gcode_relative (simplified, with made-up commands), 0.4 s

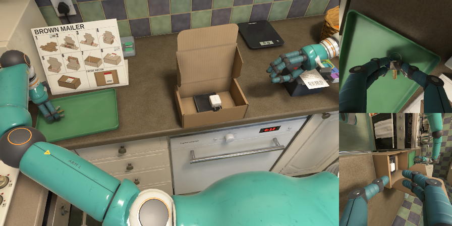R 447 -203 1105, -2 87 -50, -2 50 87, 27, tips 0 -22 145, 12 22 147, -12 22 147. L 537 581 978, -1 0 -100, 89 46 -1, 27, tips 0 22 144, 12 -20 146, -12 -25 146. Base. Camera -45 183 1617, 62 -5 -79, -14 -99 -5

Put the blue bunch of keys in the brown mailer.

T1 G91 G1 X0.0 Y0.0 Z0.0 A0.0 B0.0 C0.0 S27.3
T2 G91 G1 X-7.8 Y-25.0 Z60.0 A-0.1 B-0.1 C3.3 S12.6
M100 (base) 0.3 0.0 0.0
